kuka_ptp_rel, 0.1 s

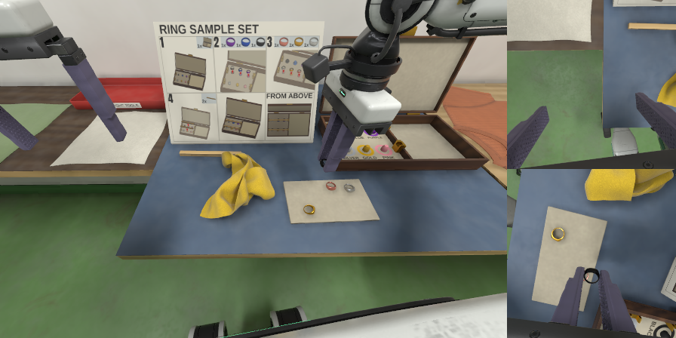R joints 130 47 -117 114 -65 83 -31, 399 -209 85, 0 1 -100, 100 -1 0, 22. L joints 143 42 -124 97 -53 92 -136, 430 241 181, 0 0 -100, 0 -100 0, 128. Torso joints 209. Base. Head -9 49. Camera 147 -12 375, 65 -10 -75, -15 -99 0

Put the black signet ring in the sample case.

R: PTP_REL {A1 -1.21, A2 -0.05, A3 0.06, A4 -4.12, A5 -0.70, A6 1.20, A7 -12.32}
R: GRIP(18.0)
L: PTP_REL {A1 -0.04, A2 0.02, A3 -0.02, A4 0.10, A5 -0.05, A6 -0.09, A7 0.05}
